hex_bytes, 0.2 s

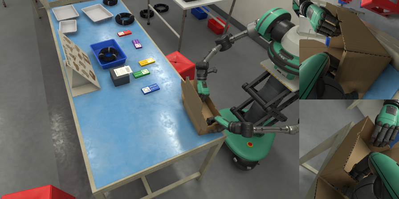R 338 1007 862, -22 97 -8, 32 -1 -95, 0, tips 15 39 123, 19 51 124, 3 52 126, -13 47 122, -28 50 110. L 359 1003 641, -62 79 -3, 22 14 -96, 17, tips 14 -29 124, 21 -60 124, 4 -61 124, -13 -62 121, -27 -63 109. Base. Camera 1794, 1 76 65, 100 -1 0

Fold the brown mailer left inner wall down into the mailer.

800800800800800800FE980080080080080080080080080080080080080080080079077362081791479AFD180380F7FF80880E8018008008008008008008087FD801800800800
